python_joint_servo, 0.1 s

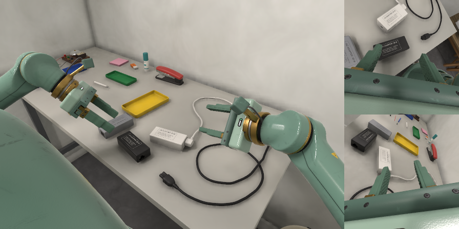R joints 55 36 -45 108 -108 51 -89, 556 -26 137, 30 89 -34, 73 1 68, 50. L joints 28 56 -7 130 -119 89 -34, 454 213 121, 29 -66 -70, -80 -57 20, 78. Torso joints 214. Camera 122 -162 475, 71 40 -58, 48 -88 -2
right.servo_j([0.968, 0.631, -0.788, 1.880, -1.891, 0.898, -1.560])
right.gripper.move(0.050)
left.servo_j([0.481, 0.979, -0.123, 2.260, -2.082, 1.549, -0.588])
left.gripper.move(0.078)
torso.move(0.214)

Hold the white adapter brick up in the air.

right.servo_j([0.988, 0.604, -0.821, 1.861, -1.935, 0.891, -1.566])
left.servo_j([0.611, 0.888, -0.273, 2.133, -2.082, 1.556, -0.777])
